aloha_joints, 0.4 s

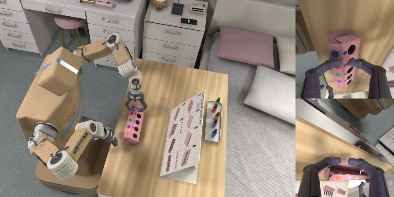R joints 141 35 -108 132 -51 12 74, 370 -113 41, 26 38 -89, -53 82 20, 15, tips 0 -17 130, 0 15 130. L joints 131 9 -103 81 -70 33 -10, 458 56 63, 8 -26 -96, 100 3 8, 14, tips 0 16 130, 0 -15 130. Torso joints 267. Base. Camera 586 -772 1404, -5 57 -82, 99 16 5
[2.294, 0.160, -1.796, 1.417, -1.222, 0.578, -0.173, 0.11, 0.000, 0.016, 0.130, 0.000, -0.015, 0.130, 2.458, 0.605, -1.878, 2.299, -0.896, 0.203, 1.293, 0.12, 0.000, -0.017, 0.130, 0.000, 0.015, 0.130, 0.267, 0.000, 0.000, 0.000]

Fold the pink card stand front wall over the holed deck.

[2.265, 0.225, -1.736, 1.630, -1.201, 0.422, -0.027, 0.13, 0.000, 0.016, 0.129, 0.000, -0.017, 0.132, 2.499, 0.650, -1.888, 2.160, -0.932, 0.399, 0.936, 0.58, 0.000, -0.046, 0.146, 0.000, 0.045, 0.146, 0.267, 0.000, 0.000, 0.001]
